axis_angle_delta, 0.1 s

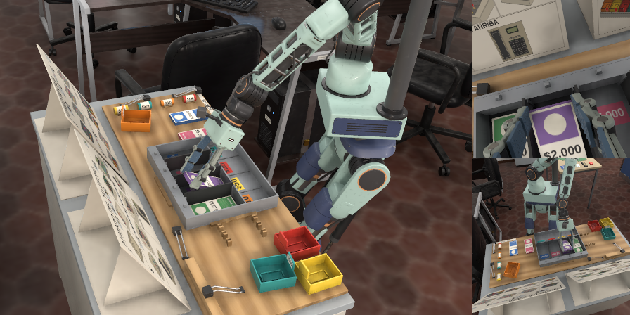R 481 309 90, 51 22 -83, 40 -92 0, 57. Base. Camera 453 1570 1103, -6 -80 -60, -100 2 7

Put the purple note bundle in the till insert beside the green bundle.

position: 0.0 0.0 0.0; rotation: -0.63 0.78 -0.03 0.1; gripper: 6.8
